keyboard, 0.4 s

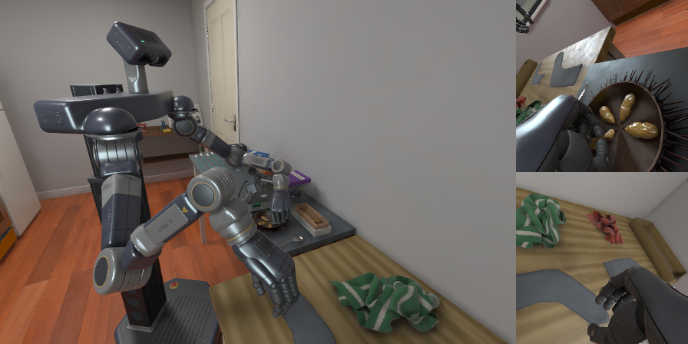R 29 389 334, -1 100 -1, 91 1 -42, 28, tips 15 26 124, 21 68 125, 4 69 125, -12 69 121, -28 71 110. L 84 554 800, 13 99 -6, 25 3 97, 0, tips 17 -38 106, 19 -52 107, 6 -44 69, -10 -41 61, -22 -40 55. Base. Camera 559, 0 37 93, 100 -1 0

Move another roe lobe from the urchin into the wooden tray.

L> d1 r12
